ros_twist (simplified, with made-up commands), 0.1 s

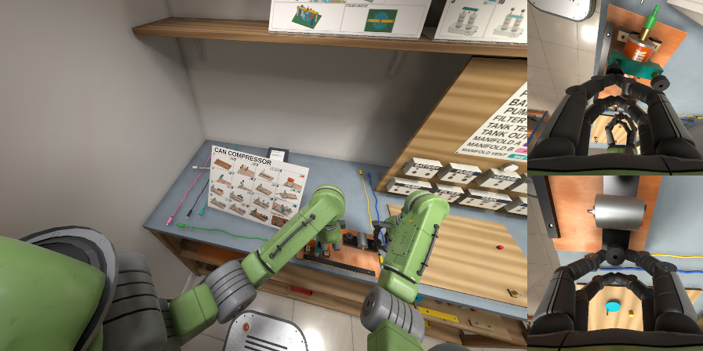R 484 -364 71, 0 0 -100, 100 9 0, 20, tips 18 -17 146, 18 19 146, -18 4 142, -18 -6 142. L 406 -141 142, 7 -25 -97, 97 23 1, 0, tips 18 4 145, 18 -5 146, -18 -5 146, -18 5 146. Base. Camera 107 17 763, 65 15 -74, 23 -97 0

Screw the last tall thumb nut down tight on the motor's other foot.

right_twist: {linear: {x: -0.043, y: 0.013, z: 0.000}, angular: {x: 0.00, y: -0.05, z: -2.21}}
right_gripper: {position: 0.005}
right_thumb: {thumb_x: -0.001, thumb_y: -0.008, thumb_z: 0.014}
right_index: {index_x: 0.000, index_y: 0.012, index_z: 0.001}
right_middle: {middle_x: 0.000, middle_y: 0.024, middle_z: 0.003}
right_ring: {ring_x: 0.000, ring_y: -0.012, ring_z: 0.005}
left_twist: {linear: {x: 0.000, y: 0.000, z: 0.000}, angular: {x: 0.00, y: 0.00, z: 0.00}}
left_gripper: {position: 0.000}
left_thumb: {thumb_x: 0.000, thumb_y: 0.000, thumb_z: 0.000}
left_index: {index_x: 0.000, index_y: 0.000, index_z: 0.000}
left_middle: {middle_x: 0.000, middle_y: 0.000, middle_z: 0.000}
left_ring: {ring_x: 0.000, ring_y: 0.000, ring_z: 0.000}
cmd_vel: {linear: {x: 0.000, y: 0.000}, angular: {z: 0.00}}
